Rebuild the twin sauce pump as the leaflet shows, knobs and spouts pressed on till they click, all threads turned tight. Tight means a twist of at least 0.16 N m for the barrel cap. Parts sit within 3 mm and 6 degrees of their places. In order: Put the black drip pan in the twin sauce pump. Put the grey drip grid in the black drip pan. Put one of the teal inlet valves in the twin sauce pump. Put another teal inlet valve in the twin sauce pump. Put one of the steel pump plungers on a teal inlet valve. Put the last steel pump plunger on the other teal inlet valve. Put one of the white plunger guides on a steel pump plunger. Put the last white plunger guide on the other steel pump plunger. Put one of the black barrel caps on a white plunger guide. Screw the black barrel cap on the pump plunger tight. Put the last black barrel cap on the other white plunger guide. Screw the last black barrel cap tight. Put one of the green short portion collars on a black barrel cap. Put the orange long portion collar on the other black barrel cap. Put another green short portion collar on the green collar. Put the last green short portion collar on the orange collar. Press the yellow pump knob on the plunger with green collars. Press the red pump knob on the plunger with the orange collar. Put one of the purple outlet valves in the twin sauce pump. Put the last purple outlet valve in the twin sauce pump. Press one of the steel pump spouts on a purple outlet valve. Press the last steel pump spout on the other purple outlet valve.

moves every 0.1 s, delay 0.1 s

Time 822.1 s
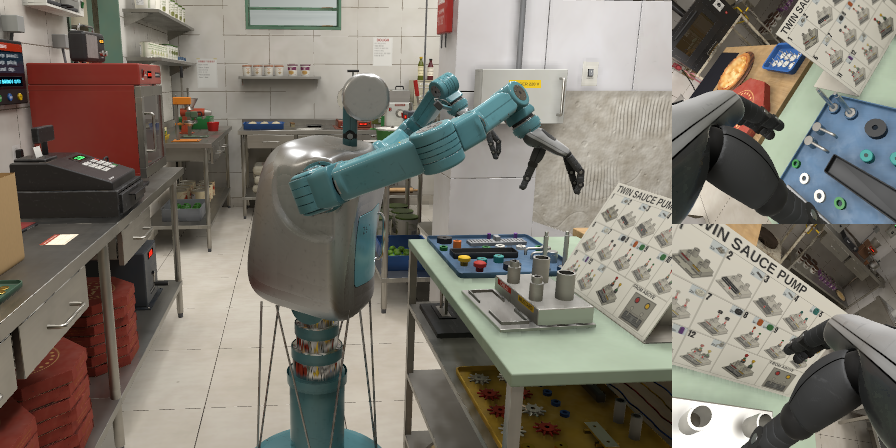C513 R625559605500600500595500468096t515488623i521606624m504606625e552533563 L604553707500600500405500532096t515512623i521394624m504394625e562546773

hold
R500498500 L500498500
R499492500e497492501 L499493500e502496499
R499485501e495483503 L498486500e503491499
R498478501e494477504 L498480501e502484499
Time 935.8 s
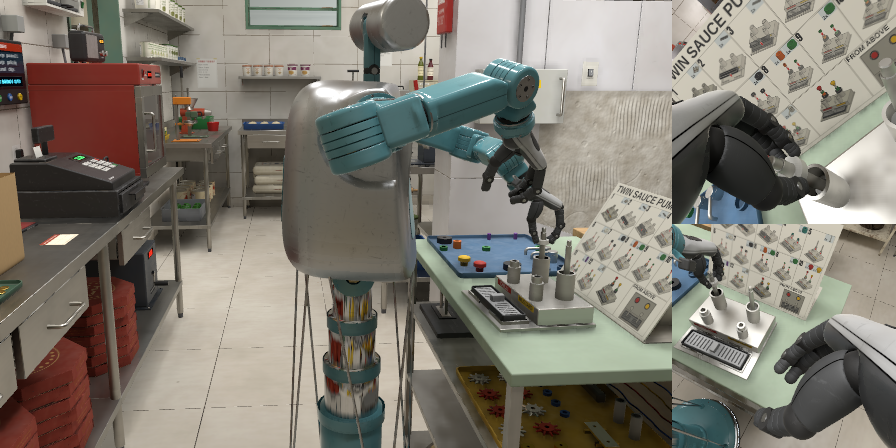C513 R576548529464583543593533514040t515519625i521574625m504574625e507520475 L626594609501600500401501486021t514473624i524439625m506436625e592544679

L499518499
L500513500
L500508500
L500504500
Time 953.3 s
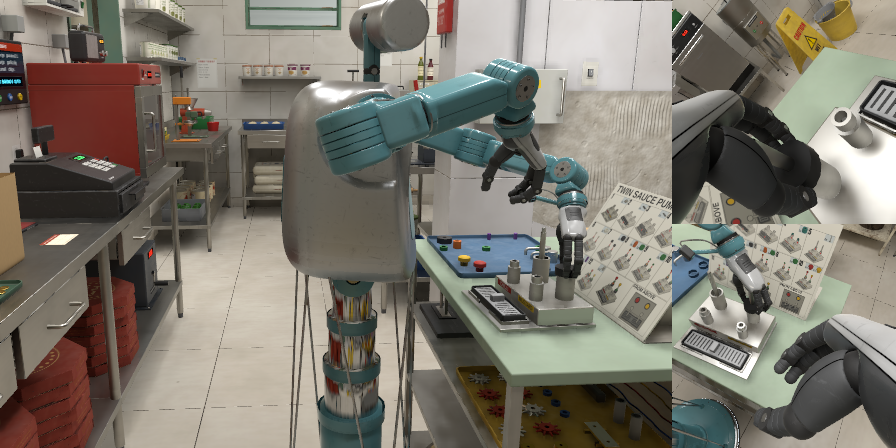C513 R576548529464583543593533514040t515519625i521574625m504574625e507520475 L630602580501600498526501597046t516485625i525423626m506423626e592543655

L499501500500508500500t500503500m500498500
L500500501501487500500t500504500i500497500m500496500e504499518
L501500501501470500500i500494500m500496500
L500500501499463501500t500501500e508491539
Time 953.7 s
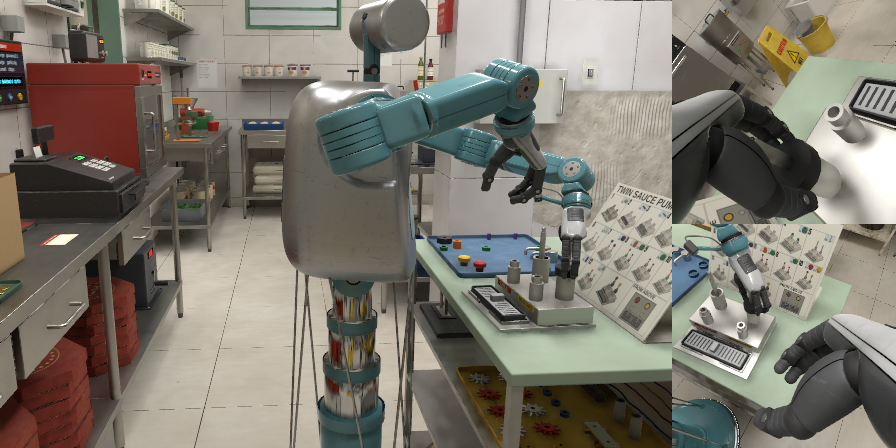C513 R576548529464583543593533514040t515519625i521574625m504574625e507520475 L630602581502600500513500599053t515488625i525420626m506420626e593543659

L499500499498462501500i499498500
L498500499499464501500e504488519
L498500499499464501500e500502512
L499500500499462501500e495518507
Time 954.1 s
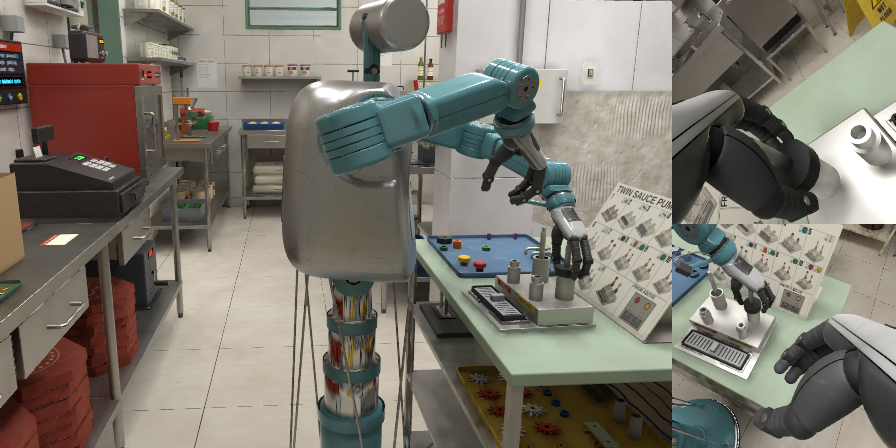C513 R576548529464583543593533514040t515519625i521574625m504574625e507520475 L629602580501600499454501589055t515488625i524418626m506419626e594539669

L500500500499459501500e492528499
L502499500499454500500
L502499499499449500500
L501499499499446500500e494507465
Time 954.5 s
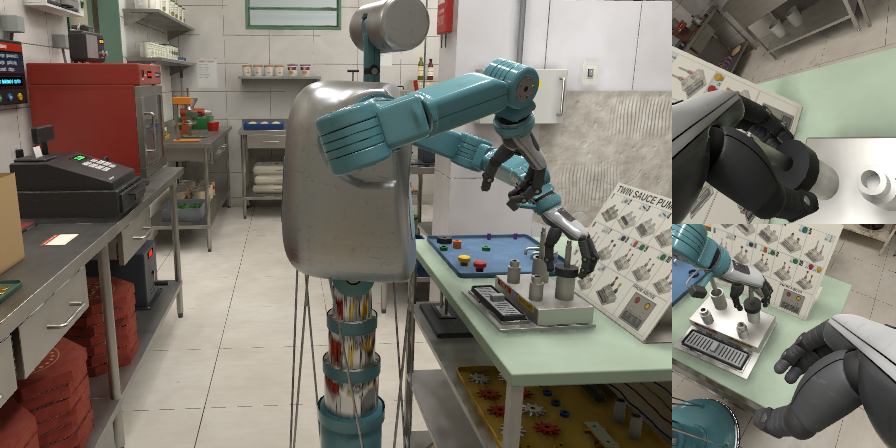C513 R576548529464583543593533514040t515519625i521574625m504574625e507520475 L630602580501600498412502548055t515488625i524418626m506419626e591548665

L500500500500444501500
L501500500500444501500t500495500i500504500m500505500
L500501500500444501500e483500444
L499501501501454501500t500500499i500505500m500506500e486491452
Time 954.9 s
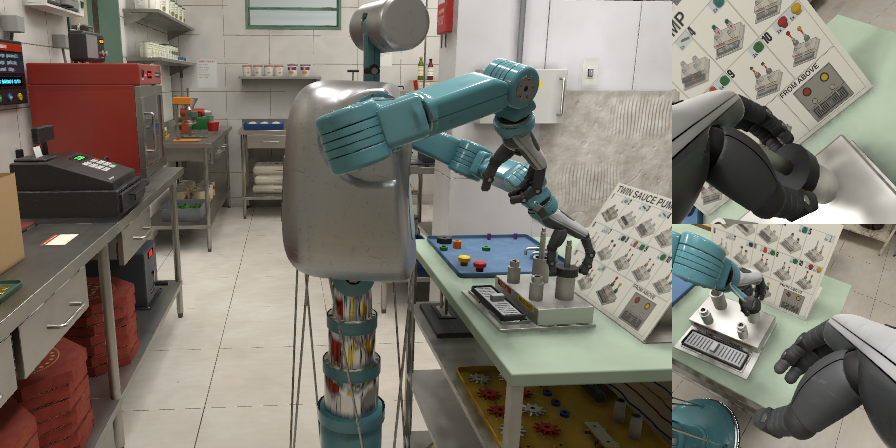C513 R576548529464583543593533514040t515519625i521574625m504574625e507520475 L630602580501600497408500461049t515486625i524421626m506423626e586550645

L498500501502476500500t500501500i500506500m500506500
L499500501501493500500i500506500m500506500
Li500507499m500501499
Lt500498500i500502499m500502499
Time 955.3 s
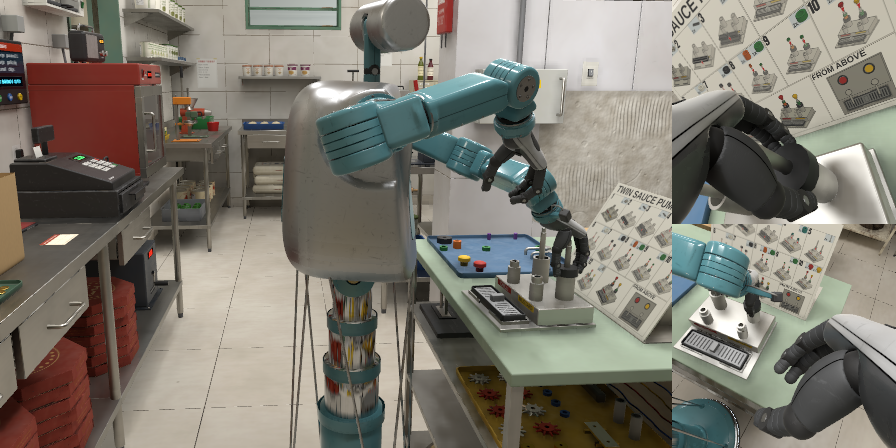C513 R576548529464583543593533514040t515519625i521574625m504574625e507520475 L630602580501600498414500450047t515488625i524427626m507426626e584548638

Lt500493499i500503499m500504499
L499500499t501489499i499505499m500506499
L499500499501510500500t501489499i499507499m500507498e505496510
L500500499501531500500t500491499
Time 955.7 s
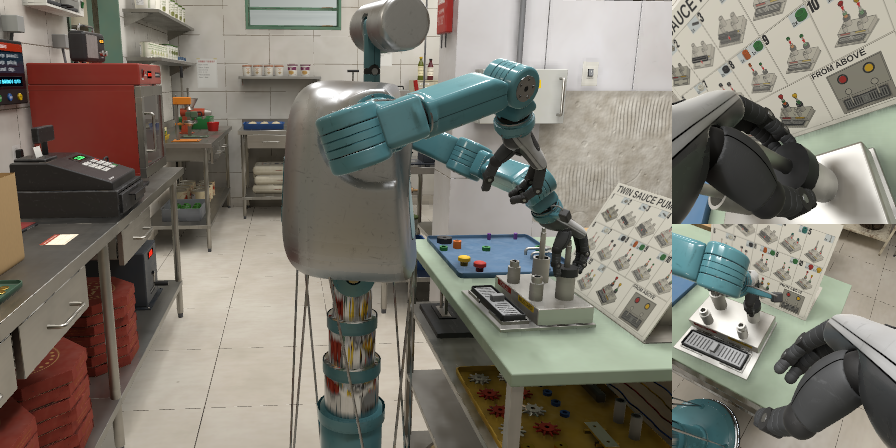C513 R576548529464583543593533514040t515519625i521574625m504574625e507520475 L630602580501600499411501455044t515485624i524426625m507426626e585547640

L500500500500548500500
L500500501500555499500e517496554
L499500501500555499500
L499500501501555500500
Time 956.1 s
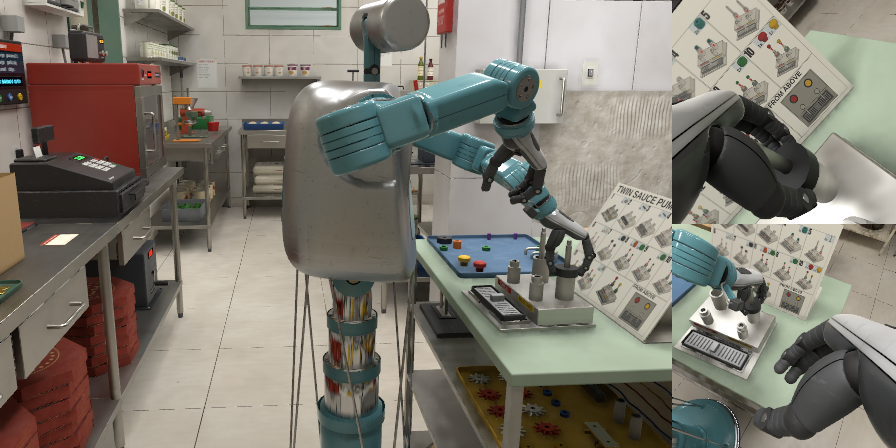C513 R576548529464583543593533514040t515519625i521574625m504574625e507520475 L630602580501600499404502528044t516485624i524427626m507426625e592546660

L500500501501552500500e506487531
L500500501500546500500e506481520
L500500502500541500500
L501500502500538500500
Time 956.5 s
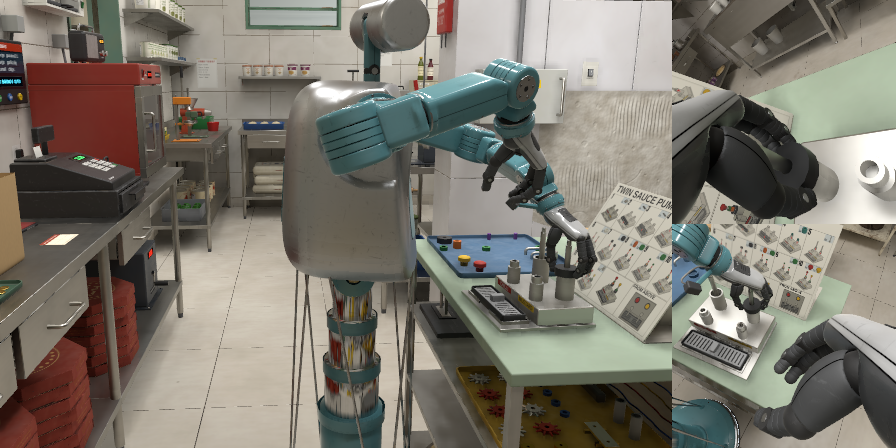C513 R576548529464583543593533514040t515519625i521574625m504574625e507520475 L629602580501600499445501584044t516485624i524426626m507426625e594540669

L502499502500536500500
L502499502500535499500
L502500502500536499500t499496499i500504499m500503499
L502499502500538500500t499500500i500501500m499500500
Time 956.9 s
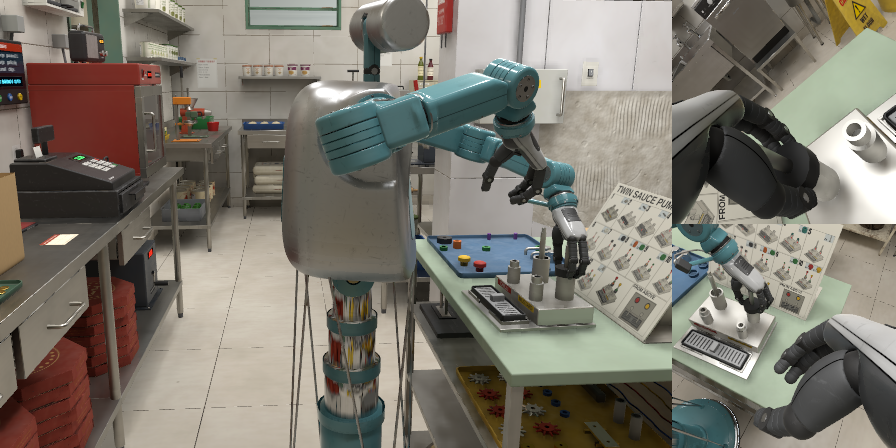C513 R576548529464583543593533514040t515519625i521574625m504574625e507520475 L629602580502600499495501600044t516485624i524426626m507426625e593542665

L502499501501539500500t499501500i500499500m500499500
L500500501500528500500t500502500i499499500m500498500
Lt500503500i499500500m501498500
L500501501500491500500t500503500i500498500m500497500
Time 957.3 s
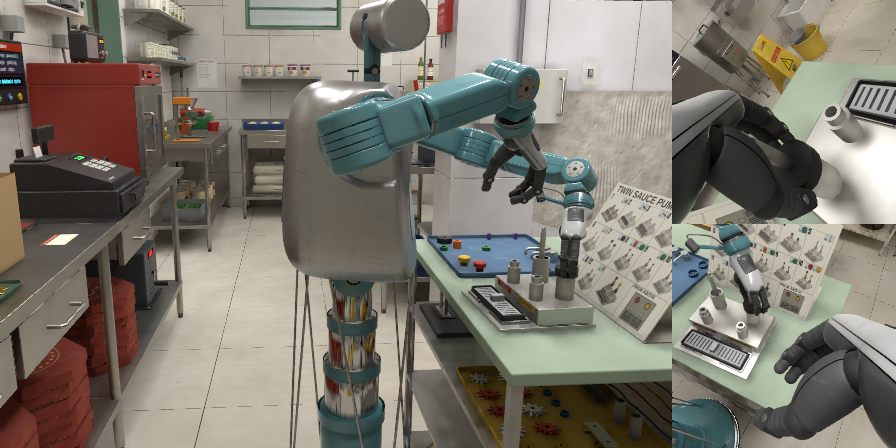C513 R576548529464583543593533514040t515519625i521574625m504574625e507520475 L630602580501600498534502594049t516487624i524423626m507423626e591543652

L501501500501473500500t500503500i500493500m500494500e507496533
L501501501500463501500t500501500i500494499
L499500500499463501500i500497499
L498500499499465501500t500499500
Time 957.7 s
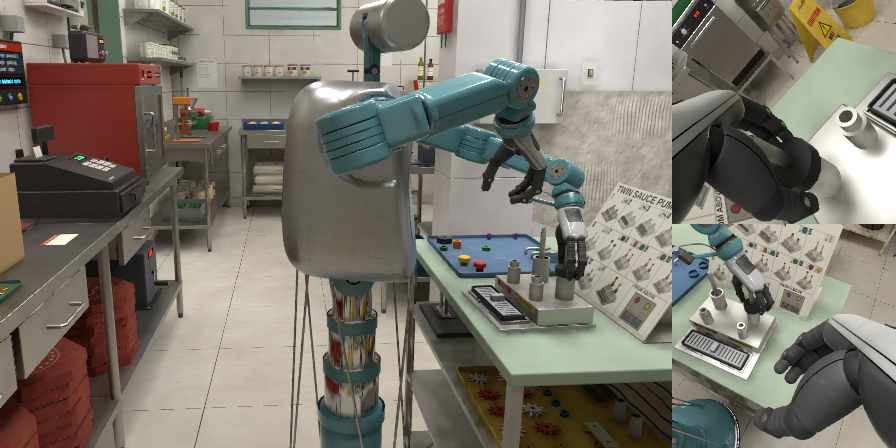C513 R576548529464583543593533514040t515519625i521574625m504574625e507520475 L630602580502600499482501598056t516489624i524418625m507418626e594540665

L499499500499465501500e502493513
L499500500499463501500e497511509
L499500499499460501500e493526501
L501499500499456500500
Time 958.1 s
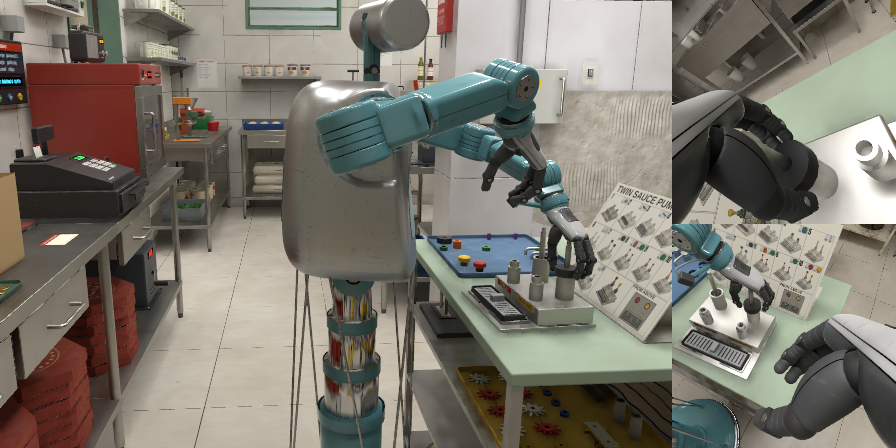C513 R576548529464583543593533514040t515519625i521574625m504574625e507520475 L629602580500600499439501579056t516488624i524418625m507418626e593543669

L502499500499451500500
L501500499499447500500
L500500499500445501500e492508458
L500500500500444501500t500496500i500503500m500504499
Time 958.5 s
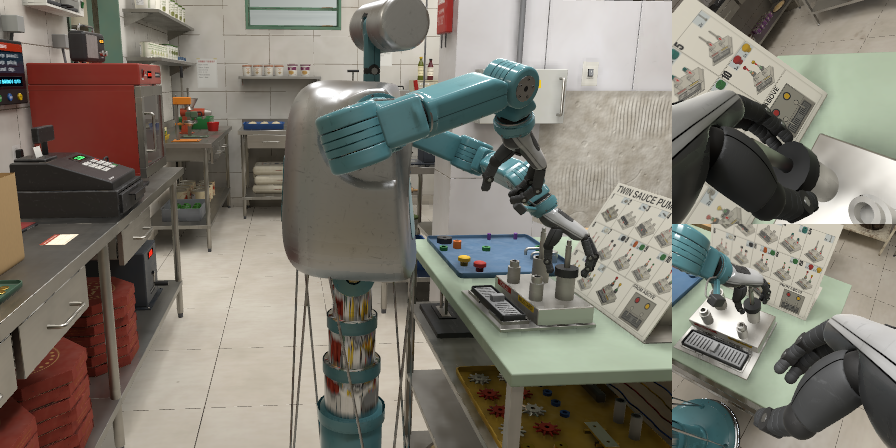C513 R576548529464583543593533514040t515519625i521574625m504574625e507520475 L630602580500600498401501516056t516488624i524418625m507418626e590549658

L501500500500444500500t500495500i500505500m500505499e485500445
L499500500501449501500t499495500i500505500m500505500
L498500500501469501500t500501500i500505500m500504500
L499501501501494500500t500501500i500505500m500504500
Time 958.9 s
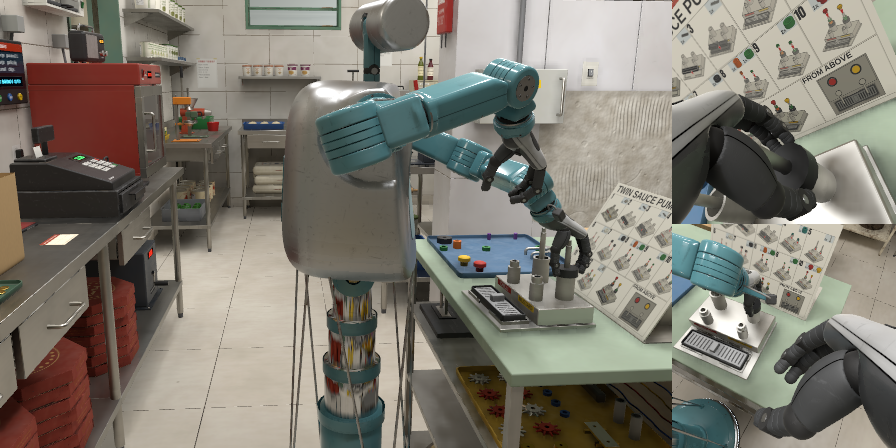C513 R576548529464583543593533514040t515519625i521574625m504574625e507520475 L630602580501600498413500451047t515485624i524423625m507422625e584549638

L500501501501523499500m499500500
L500500501501544499500t500499500i500499500m499500500
L500500501501553500500t500494500i499501500m500502500e518496552
L500500500501555500500t501490499i499503500m500504499
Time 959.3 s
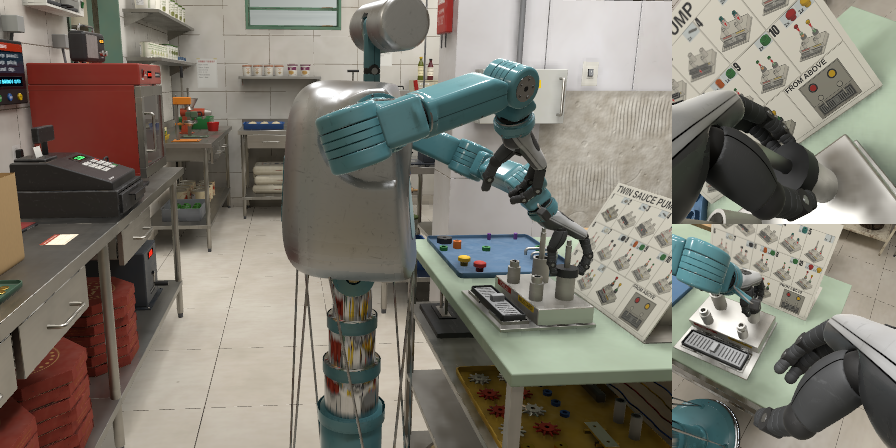C513 R576548529464583543593533514040t515519625i521574625m504574625e507520475 L630602580501600498400501501047t515486624i524425625m506424625e589549653

L500500500501556500500t500488499i499505500m500505499
L500500501500554500500e507488536
L500500501500549500500t500489499i500506499m500505499e507482525
L501500501500543500500
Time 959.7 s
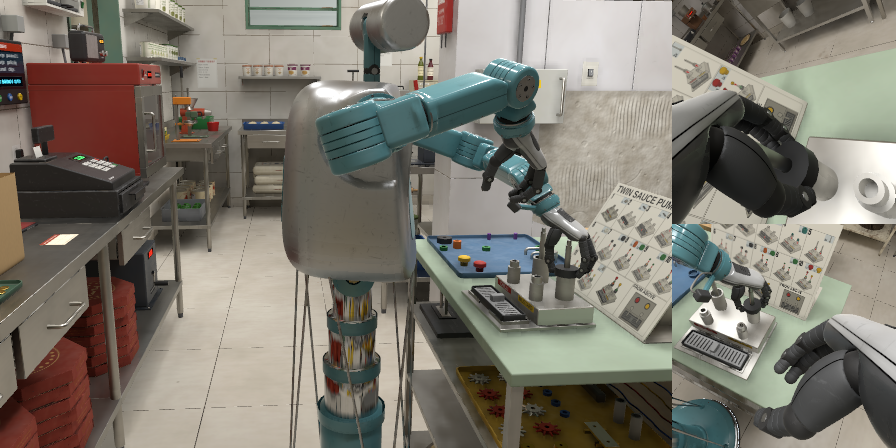C513 R576548529464583543593533514040t515519625i521574625m504574625e507520475 L629602580501600499430501571043t516483624i524425626m506425625e593544668

L501500501500539500500t499490499m500506499
L502500501500538500500
L502500501500537500500
L502500500500537500500t499494499i499504499m500503499
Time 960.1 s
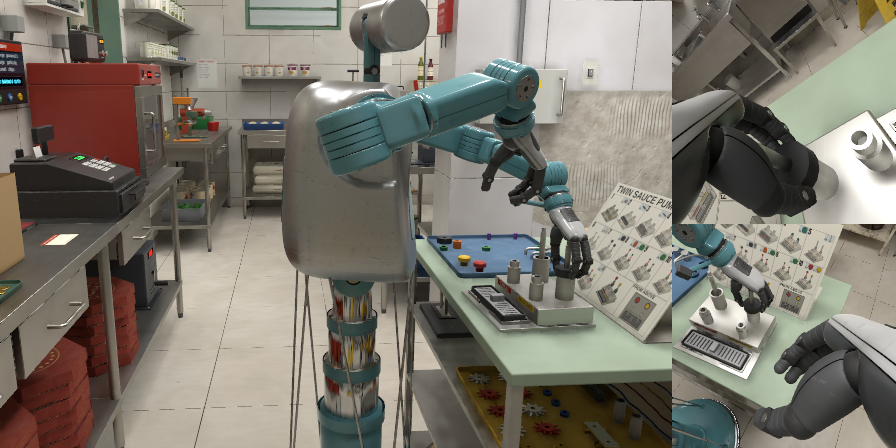C513 R576548529464583543593533514040t515519625i521574625m504574625e507520475 L629602580501600499479501598043t516483625i524425625m506425625e593543667

L502500500500538500500t500499500i500501500m500501500
L502500500500539499500t499501500i500499500m500499500
L501500500499531500500t499501500i500499500m500498500
L499500500499516501500t499502500i500499500m500497500
